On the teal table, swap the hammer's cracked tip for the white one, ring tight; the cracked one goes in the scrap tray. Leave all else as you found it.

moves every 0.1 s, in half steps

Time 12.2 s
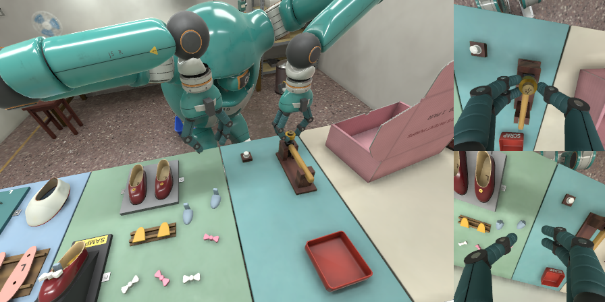C544 R481579344500600500584500554039t500471646i512528647m488528647e408525329 L538600370500600500596500529024t500520644i512479646m488480646e593512410

L500500500t500502500i500497500m500497500
L500500500500500500500t500502500i500497500
Lm500498500
L500500500500508500500t500503500m500497500
L500500500500548500500t500503501i500499500
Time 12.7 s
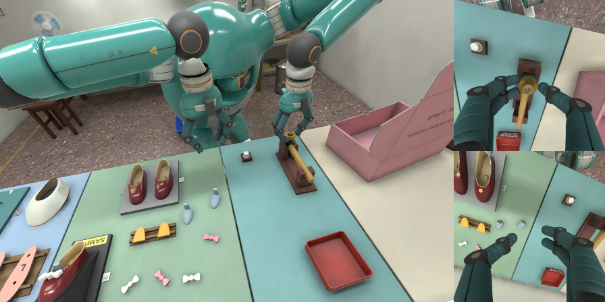C544 R481579344500600500584500554039t500471646i512528647m488528647e408525329 L538600369500600500596500528030t500523644i512475646m488477646e593512410

L500500500500590500500t500503501
L500500498500608500500m500499501
L500500498500614500500i500499500e506514498
L500500498500616500500t500501500
L498500500500614500500
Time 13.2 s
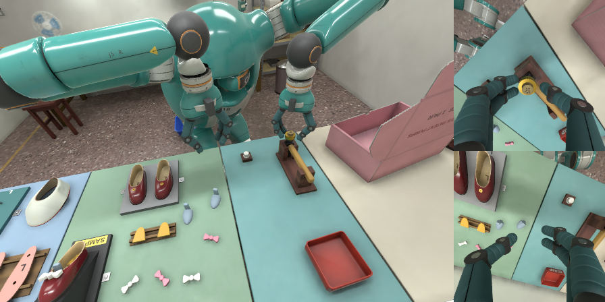C544 R481579344500600500584500554039t500471646i512528647m488528647e408525329 L538600369500600500579501438034t500526645i512474646m488475647e596517409

L498502500500612498500
L498500500500614498500
L498500500500614500500e504512498
L498500500500614500500
L498500500500616500500
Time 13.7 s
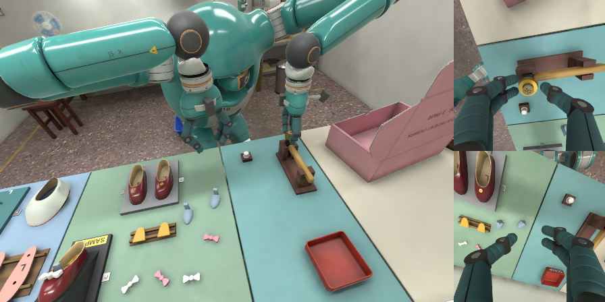C544 R481579344500600500584500554039t500471646i512528647m488528647e408525329 L538600369500600500485500401035t500527645i512474646m488475647e597521408

L498502502500614500500
L498500502500614500500e502512498
L500500502500614500500
L500498502500614500500
L500500502500614500500e504510500
